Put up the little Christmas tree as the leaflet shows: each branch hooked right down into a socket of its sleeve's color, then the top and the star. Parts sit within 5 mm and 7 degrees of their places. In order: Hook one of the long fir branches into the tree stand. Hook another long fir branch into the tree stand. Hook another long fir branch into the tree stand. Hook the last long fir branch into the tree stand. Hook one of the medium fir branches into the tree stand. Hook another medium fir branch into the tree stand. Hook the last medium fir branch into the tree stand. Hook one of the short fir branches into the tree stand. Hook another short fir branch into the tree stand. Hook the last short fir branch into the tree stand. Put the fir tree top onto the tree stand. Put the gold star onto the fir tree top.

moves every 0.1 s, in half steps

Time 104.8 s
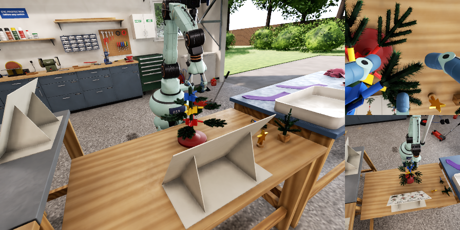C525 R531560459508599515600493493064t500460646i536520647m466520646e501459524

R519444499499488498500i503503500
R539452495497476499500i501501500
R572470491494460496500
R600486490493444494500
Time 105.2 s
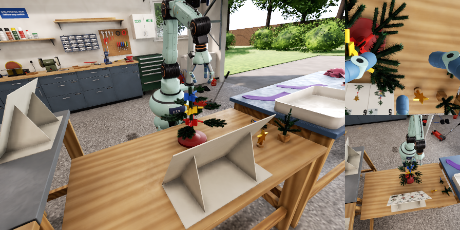C525 R540550458507599513599491511072t500456646i538522647m462522646e501459525

R611504492491434495500
R611520492491432493500
R612536494493432492500
R613548496493432494500
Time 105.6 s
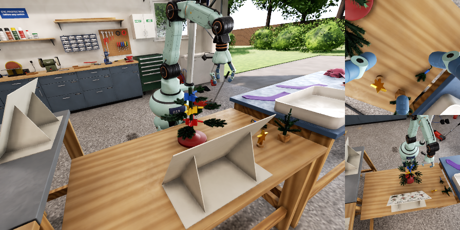C525 R564553457505599511581490558072t500456646i538522647m462522646e510463516

R611558498493432494500
R611564498493432494500
R610568499491432495500
R608572500494434496500
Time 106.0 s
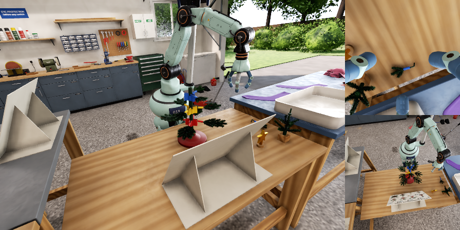C525 R588566457502600508541492591072t500456646i538522647m462522646e526473507

R604576501494436496500
R601580500494436496500
R600582501495438498500
R598586502495440498500
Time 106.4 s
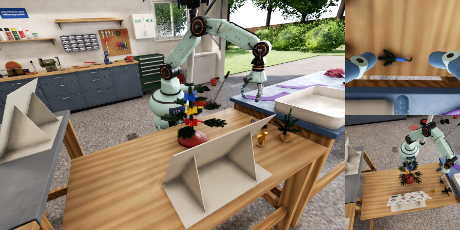C525 R608581457500600505500495600072t500456646i538522647m462522646e544488501

R589594501497446497500
R575604500497454497500
R556612501497466499500
R535616501497478499500
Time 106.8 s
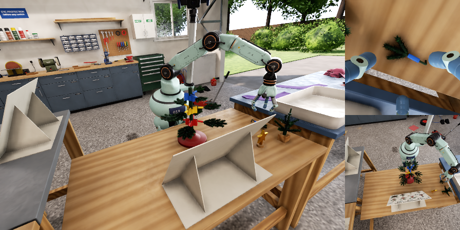C525 R627605458498600503460496592072t500456646i538522647m462522646e559508497

R517600500499488498500
R506572500499494498500
R502540499
hold
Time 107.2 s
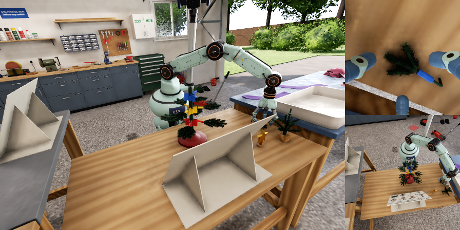C525 R629621458498600503455497589072t500456646i538522647m462522646e564519496

hold
hold
hold
R502518499499500498500
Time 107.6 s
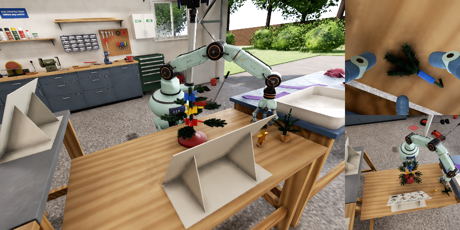C525 R629621458498600502455497589072t500456646i538522647m462522646e564518496

R504534500
R502540499
R500536500
R500520500
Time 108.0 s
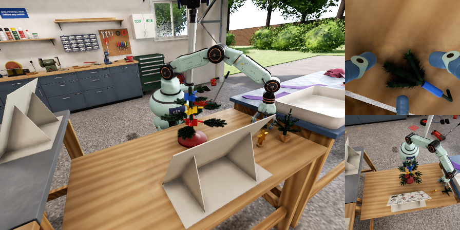C525 R630628458499600502455498589072t500456646i538522647m462522646e565523495

R500506500
hold
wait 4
R501498502
hold
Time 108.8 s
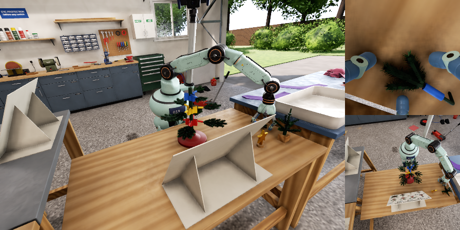C525 R630629458499600502455498589072t500456646i538522647m462522646e565523495

R500500500
hold
Rt500505500i495497500m505497500
Rt500512500i490494500m510494500
Ri489494500m510494500
Rt500501500i497499499m502499500
